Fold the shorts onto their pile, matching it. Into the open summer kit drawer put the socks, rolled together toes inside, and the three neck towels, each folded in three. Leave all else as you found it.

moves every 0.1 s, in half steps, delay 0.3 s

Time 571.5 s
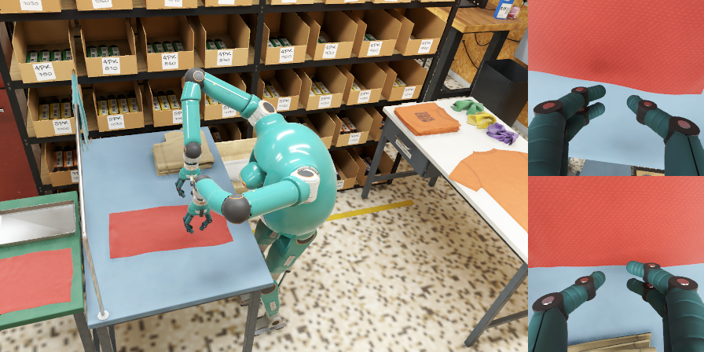C541 R450845613490599497405489470024t500479645i512520646m488520646e453736670 L466845564490599496595510531024t500522645i512480646m488480646e504757505

R496530499499502496500 L492530506502502494500
R498530499499502496500 L492530504
R498530499501500496500 L494530506501502496500e490516511
R498530499501500496500 L494530506501502496500e489516513
R496530499501502496500 L493530508501502496500e490518511
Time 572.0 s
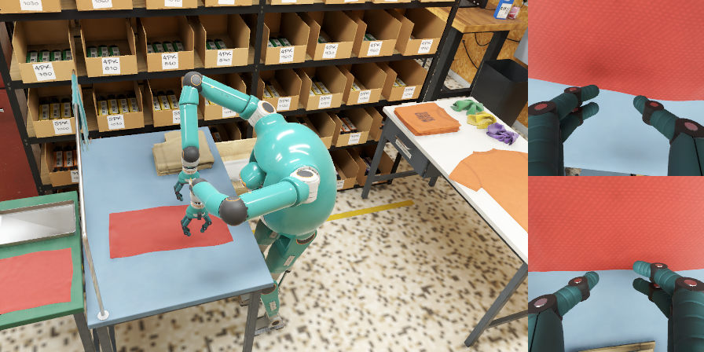C541 R449852613493600497405493470040t500471645i512528647m488528647e451741668 L464852565493600497595507530040t500529645i512472646m488472646e501762507

R498532499501502496500 L494532504501500496500e491522507
R498530499 L495530502
R500530500501500498500 L497530501
R500532500 L499532502
R500524500 L500526500
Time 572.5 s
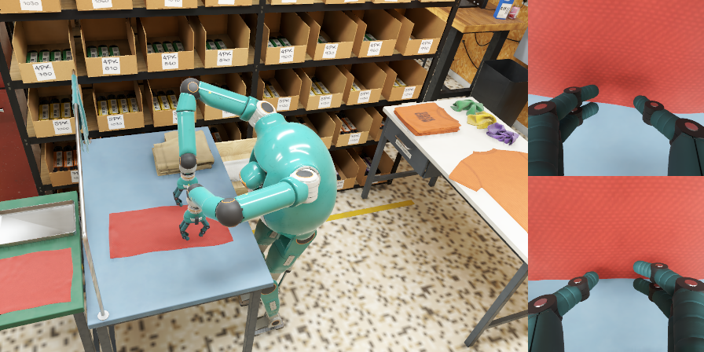C541 R449860613496600499404496471040t500471645i512528647m488528647e448748665 L463860567497600499596504529040t500529645i512472646m488472646e498767510

R500512500 L500512500
hold
hold
hold
R500502500 L500502500
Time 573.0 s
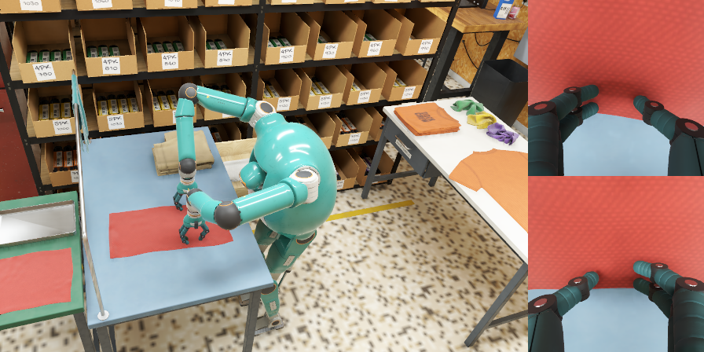C541 R449865613497600499404497471040t500471645i512528647m488528647e447752664 L463865567496600499596504529040t500529645i512472646m488472646e497771511

R500504500 L500504500
R500506500 L500506500
R500506500 L500506500
R500506500 L500506500
R500506500 L500508500
R500506500
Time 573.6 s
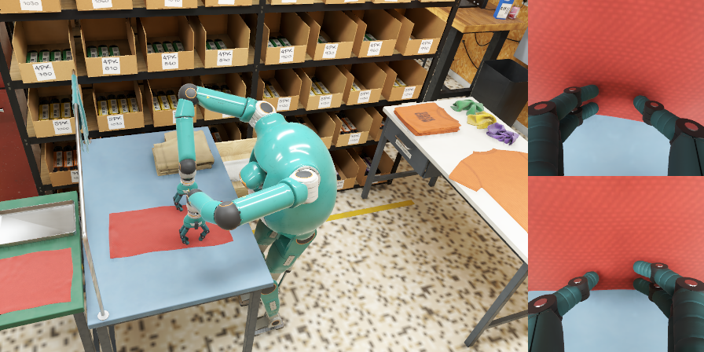C541 R449866613497600499404497471040t500471645i512528647m488528647e447752664 L463866567497600499596504529040t500529645i512472646m488472646e497771511

Lt500500501
L498506499500502500500
Rt500500501
hold
Rt500502500i500497500m500497500 Lt500497501i500503501m500502501
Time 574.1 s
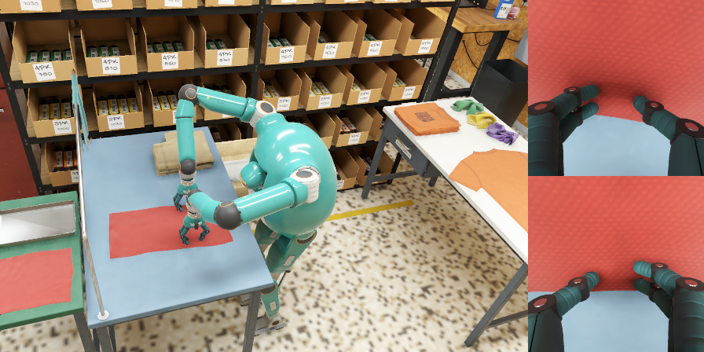C541 R449866613497600499404497471040t500471645i512528646m488528646e447753663 L463866567497600499596503529040t500529645i512472646m488472646e497772511

Rt500510500i500489500m500489500 Lt500489500i500511500m500511500
R498504499t500512500i500488500 L499504497t500488500i500511500
Ri500489500m500489500 L499504497t500489500i500511500m500512500
Rt500502500i500498500m500498500 Lt500497499i500503499m500502499
Rt500505498i500495499m500495499 Lt500495499i500505499m500504499
R499504502t500507497i500494498m500494498 Lt500493498i500506498m500505498
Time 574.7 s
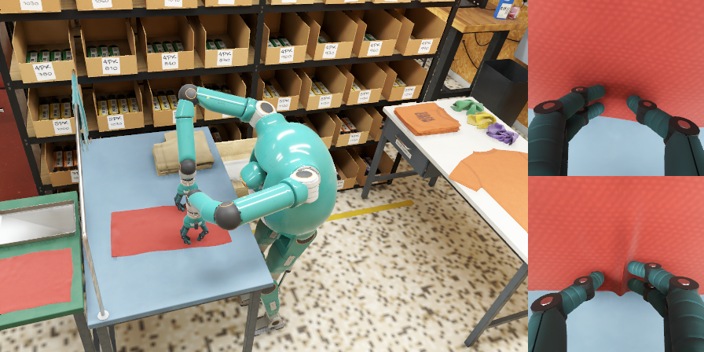C541 R449866613497600499404497471021t500481645i512518647m488519646e447753663 L463866567498600499596503528019t500518645i512482647m488482646e497772511

Rt500507498
R501504503 L500504500
R502504501t500502500i500497500m500498500 Li500503500m500503500
R500504500t500502500i500498500m500498500 L500504500t500498500
R500504500i500498500 Lt500499500
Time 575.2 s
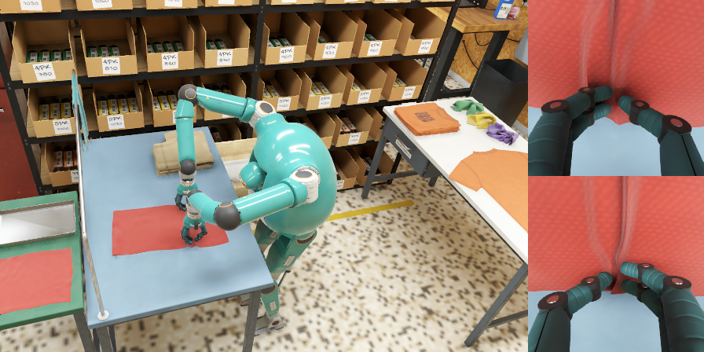C541 R449867613497600499404497471007t500488643i512512645m488512645e447753663 L463867567497600499596503528005t500510643i512489645m488487645e497772511

R500506500t500503500i500498500m500498500 L500506500i500501500
Lt500501501i500500501m500500501
Ri500498500 Lt500502502i500499501m500499501
Rt500501500 Lt500503502m500498501
Rt500500501i500499500m500500501
Rt500499501i500500501 Lm500499501
Rt500498501m500501501 Lm500499501
hold
Ri500501501
Rt500498501 L498500499t500504502m500498501
L500500500501500498500
Rm500502501 L500502500501498496500
L500500500502498494500t500502501
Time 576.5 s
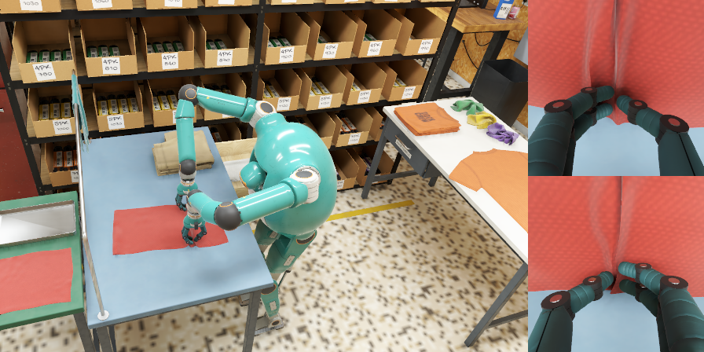C541 R449867613497600499404497471006t500488644i512511646m488511645e447753663 L463866567497600499596503528004t500510644i512489646m488489646e497772511

Rt500498501 L500496500
L498496499501500498500
hold
Lt500503500i500496500m500498500
Li500496501
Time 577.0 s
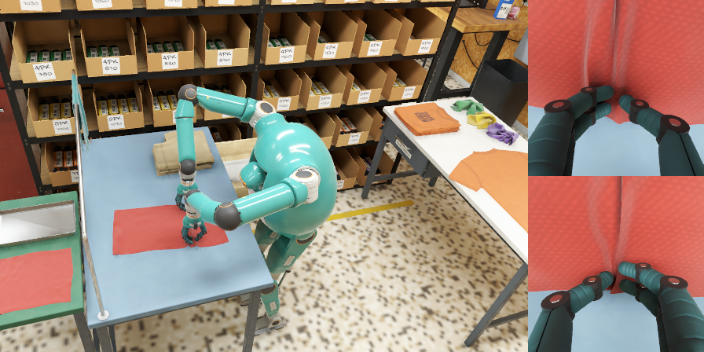C541 R449866613497600499404497471006t500488644i512511646m488511645e447753663 L463866567500600500596500529007t500513645i512489646m488487646e497772511

Ri500502501
hold
R500500500
hold
Rt500498501
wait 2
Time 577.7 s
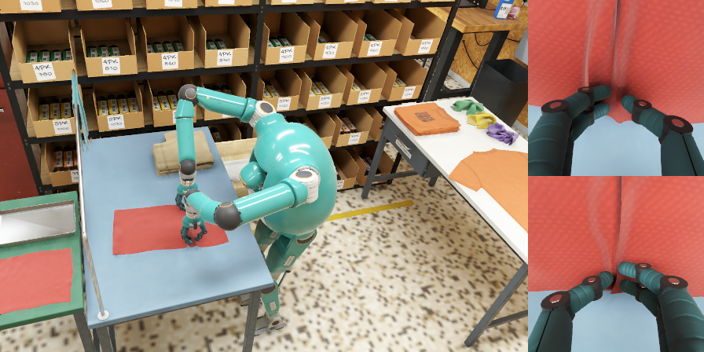C541 R449866613497600499404497471008t500487645i512512646m488512646e447753664 L462866567500600500596500529013t500515645i512485647m488485646e497772511

hold
Rt500501500i500499500 Lt500502500i500498500m500498500
Rt500507497i500495498m500495498 Lt500510500i500491500m500491500
Rt500516493i500488495m500488496 Lm500491500
Rt500523488i500482492m500481492
Rt500520489i500483492 Lt500503500
Ri500483492m500484492
hold
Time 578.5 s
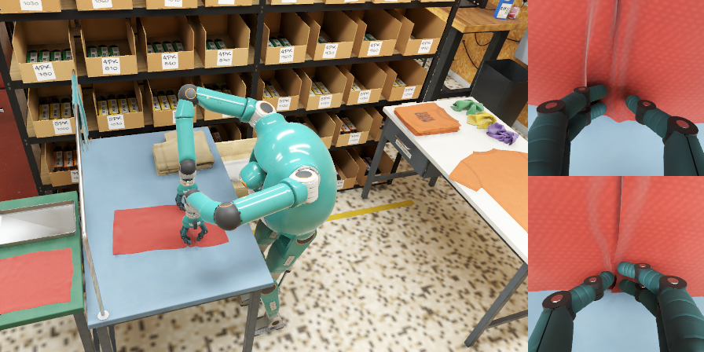C541 R448866613497600499404497471000t500492643i512509645m488509645e447753664 L462865567500600500596500529028t500524645i512479647m488478646e497772511

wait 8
L500504500
L500508500
L500510500
L500510500i500499500
hold
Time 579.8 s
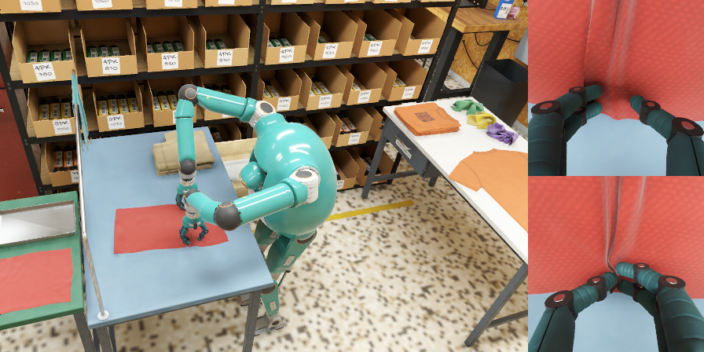C541 R448866613497600499404497471000t500493643i512508645m488508645e447753664 L462866567500600500596500529032t500525645i512477647m488476646e497772511

hold
Li500498500
Lm500499501
hold
Li500498501
Lt500495501i500504501m500504501
L502508501t500490500i500509500
L502506501t500493500i500504500m500504500
L503506499t500495500i500505500m500505500
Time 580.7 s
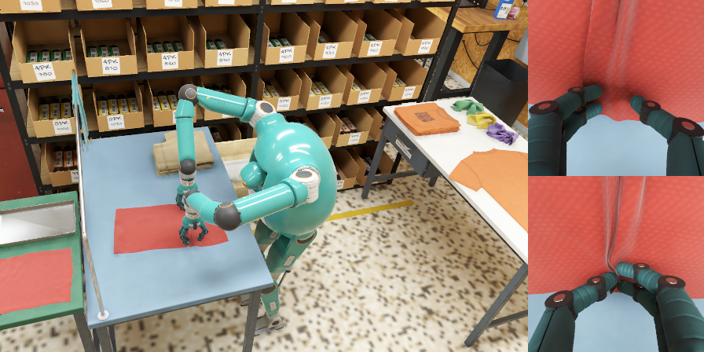C541 R449866613497600499404497471000t500493642i512508645m488508645e447753664 L462866567500600500596500529032t500525645i512476646m488477646e497772511

Rm500484493 Lt500497500i500504500m500505500
hold
Li500501500m500501500
Lt500494498i500503499m500504499
Lt500492497i500505498m500505498
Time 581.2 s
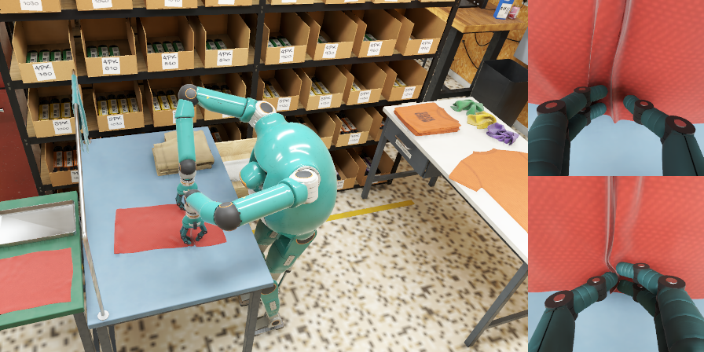C541 R449866613497600499404497471000t500493642i512508645m488508645e447753664 L462866567500600500596500529016t500517645i512484646m488483647e497772511

hold
Lt500496499
L500504500t500499500i500501500m500501500
L500506500t500501501i500499501m500500501
Lt500503501m500499501
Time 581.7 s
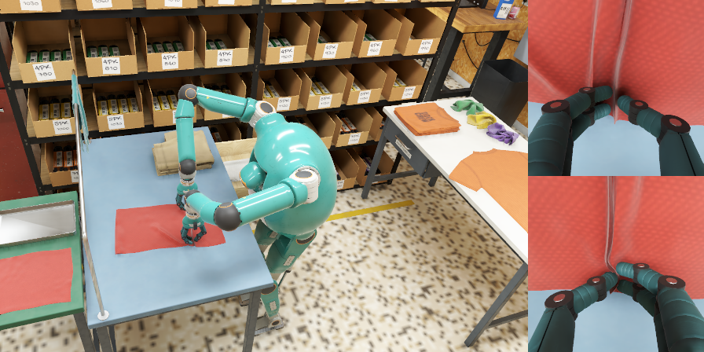C541 R448866613497600499404497471000t500493643i512508645m488508645e447753664 L462867567500600500596500529002t500508643i512489645m488488644e497773511

Lt500503502i500498502m500498502
hold
Lt500503502i500497502m500497502
Lm500498501
Li500498501
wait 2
Lt500499500i500500501m500500501
L502506501t500491496i500506498m500506498
Lt500483491i500513494m500513494
L502504501t500479488i500517492m500517492
hold
Lm500514494
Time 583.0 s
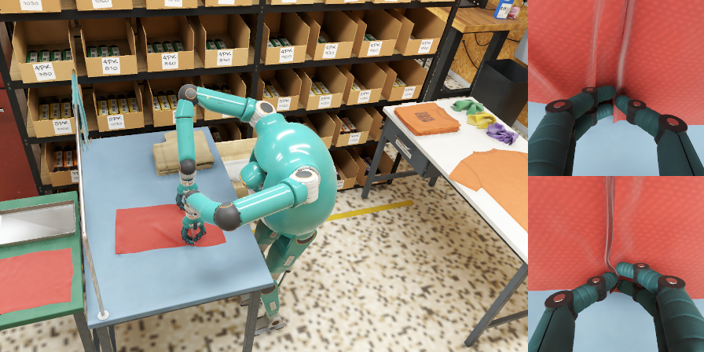C541 R448866613497600499404497471000t500493643i512508645m488508645e447753664 L462867567500600500596500529000t500507643i512492645m488491644e497773511

L501504498
Lm500514494
L501506498
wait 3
R499490502 L501492498
R499478502499498502500 L501478498499500502500
R497470501t500519489i500483492 L498468499499498504500
R500468500 L498468499499498504500
R499470502m500484492 L500470500
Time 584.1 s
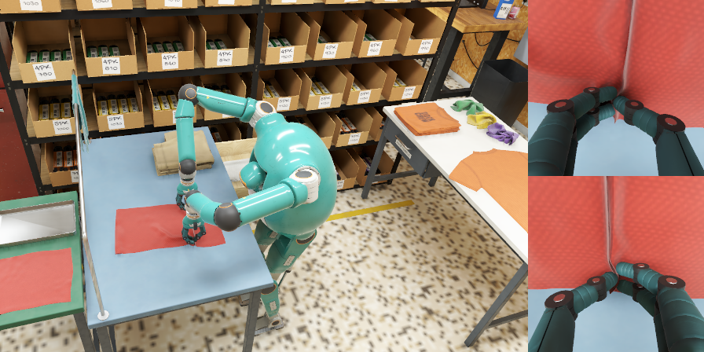C541 R449865613497600499404497471000t500493643i512508645m488507645e447751665 L463866567500600500596500529000t500505642i512493644m488493644e498772510

R497470501499498502500 L500468500499500502500
R499472502 L499468497499500504500
R500474500 L499472497
R500484500 L500484500
L500494500
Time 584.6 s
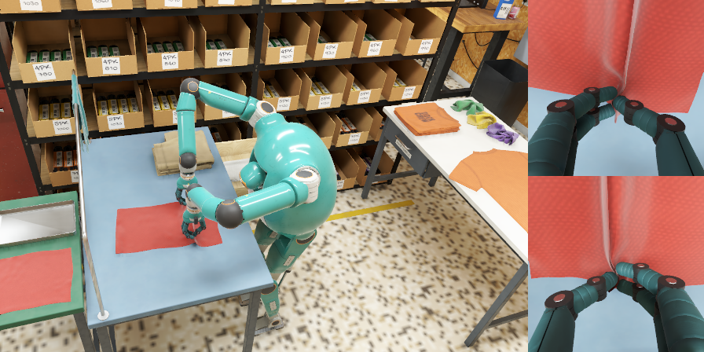C541 R448856613495600498405495469000t500493643i512508645m488507645e449745668 L462856567496600499595504530000t500505642i512493644m488493644e499766509

R499500502
hold
R500500500
hold
R500494500 L501496498499498502500
R496470499499500504500e511472504 L499470497498498506500
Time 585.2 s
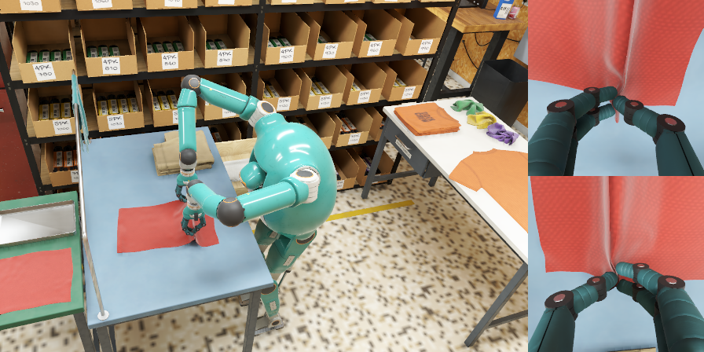C541 R448853613495600498405495469000t500493643i512508645m488507645e450744669 L462853567496600499595505530000t500505642i512493644m488493644e500765509

R492446497499500508500 L494444498497500508500
R493434495499500510500 L492432497497500508500e513452498
R493434495497500508500 L494436498497500508500
R491434497497500508500 L492434497497500509500
R491436497497500508500 L494434498497500509500
R489434494497498509500 L493432495497500509500
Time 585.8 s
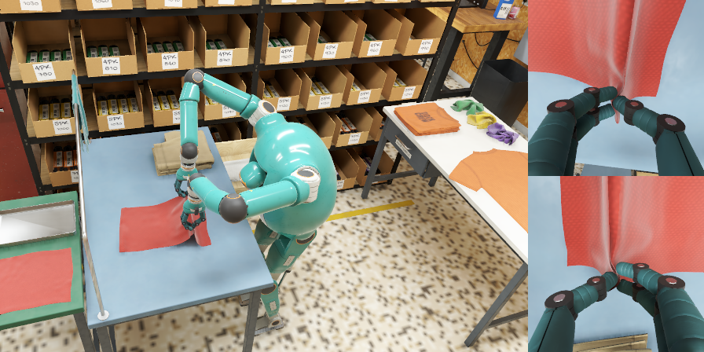C541 R447841612489599497405489469000t500493643i512508645m488507645e454735672 L461841566490599497595511531000t500505642i512493644m488493644e503755508

R491434495499498510500 L493434495497500508500
R491434495499500508500e524466517 L493434495497500508500
R492434493497500508500e525468513 L494434494497500508500e518460502
R493434491498500506500e523470512 L494434492497500508500
R495434490498500506500 L494434492498500506500
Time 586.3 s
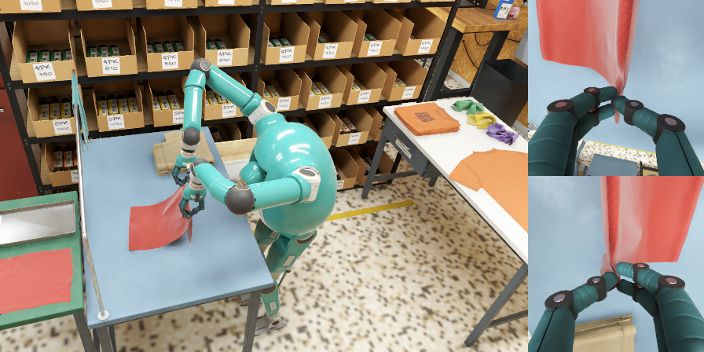C541 R444823611481598494407480469000t500493643i512508645m488507645e460726678 L459823565481598494593520530000t500505642i512493644m488493644e507746506

R495436490498500506500 L495436490498500506500
R495432490497500508500 L495432490498498506500
R495434490499500508500 L495432490496500505500
R495434490500500506500 L495434490496500505500e522466504
R493434489498500506500 L495434490498500506500
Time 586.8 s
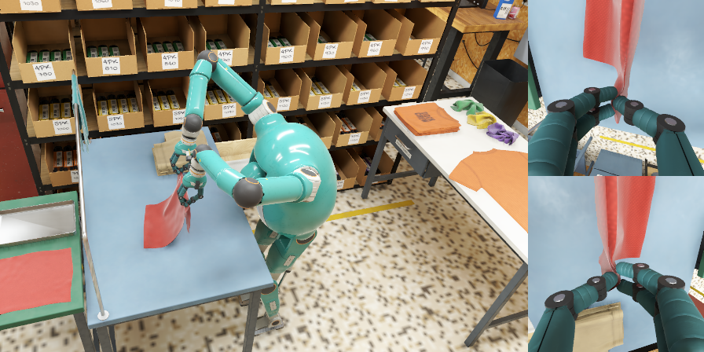C541 R442805608476597492408474470000t500493643i512508645m488507645e466719682 L457805563475596492592526530000t500505642i512494644m488493644e513737505

R493434489498500506500 L495432490497500508500
R495436490498500506500e520480503 L495434490497500508500
R496434488497500508500e522478497 L495434490498500506500
R498434487497500508500e520480497 L498434487498500506500
R501436485500500506500e518482491 L502436484497500508500
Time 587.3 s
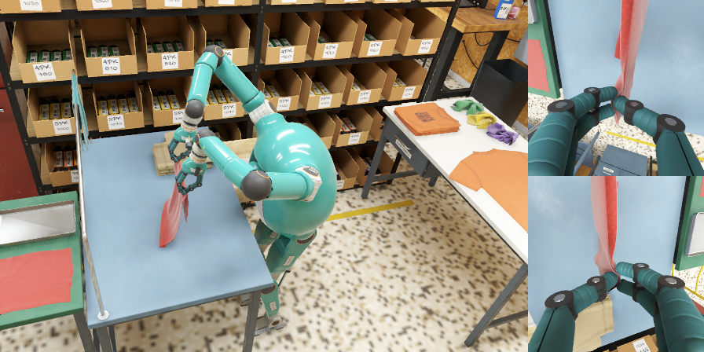C541 R441787605470595490410468470000t500493642i512508645m488507645e471714683 L456787560469595490590532529000t500505642i512494644m488493644e519729506

R502434482498500506500e518482491 L502436482497500508500
R502434482497500508500e516484491 L504436482498500506500
R502436482497500508500e505494491 L503434484498500506500
R502436484499500508500e502496488 L503434484497500508500
R502438484499500508500 L502436482497498508500
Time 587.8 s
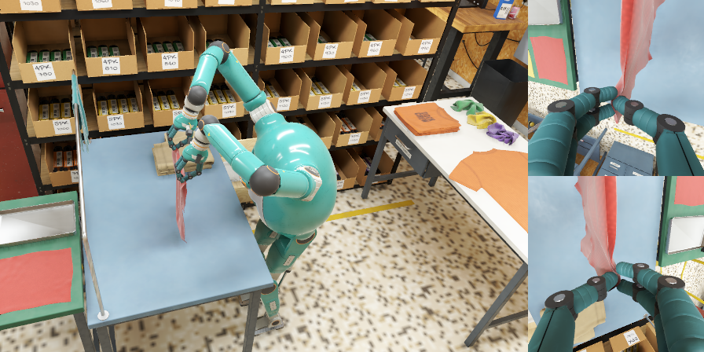C541 R441769601464593488412462471000t500493642i512508645m488507645e476709681 L456770556464592488588538529000t500505642i512494644m488493644e525724505

R503438484497500508500 L502438484497498508500
R503466491 L503466491
R501490498 L501490498
Re494504498
hold
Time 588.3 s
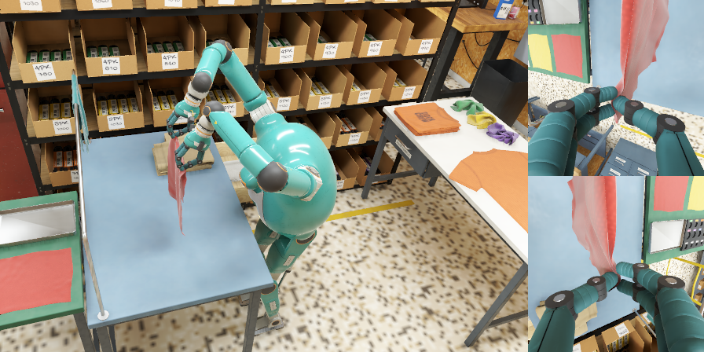C541 R442752597458590487415456472000t500493642i512508645m488508645e478707678 L456753552458590486585544528000t500505642i512494644m488493644e529720506

hold
R500500500
hold
hold
hold
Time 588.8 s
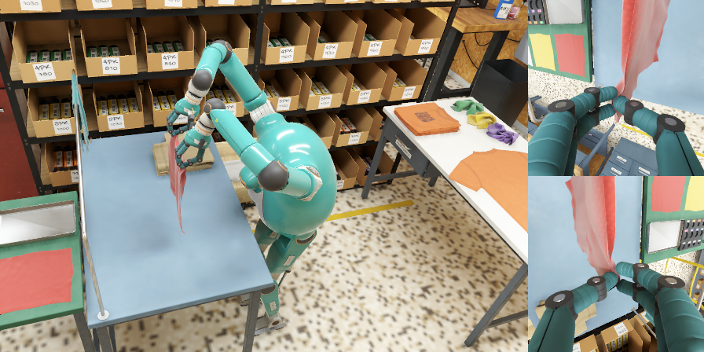C541 R442752597458590487415456472000t500493642i512508645m488508645e477708678 L456752552458590486585544528000t500505642i512494644m488493644e529720506

hold
hold
hold
hold
hold
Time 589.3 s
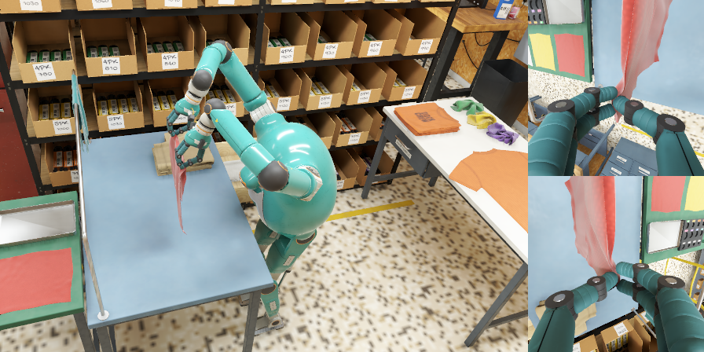C541 R441752597458590487415456472000t500493642i512508645m488508645e477708678 L456752552458590486585544528000t500505642i512494644m488493644e529720506

hold
hold
hold
hold
hold
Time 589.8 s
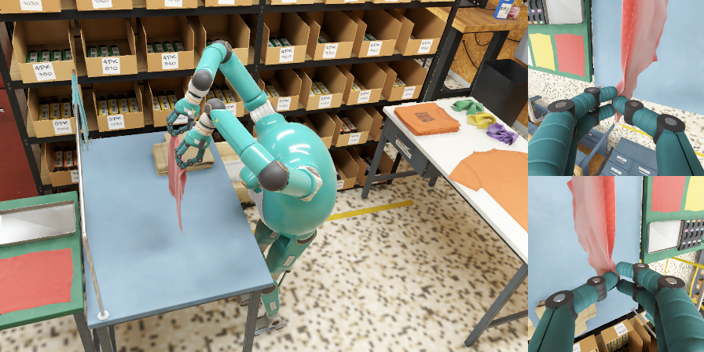C541 R441752597458590487415456472000t500493642i512508645m488508645e477708678 L456752552458590486585544528000t500505642i512494644m488493644e529720506

hold
hold
hold
hold
hold
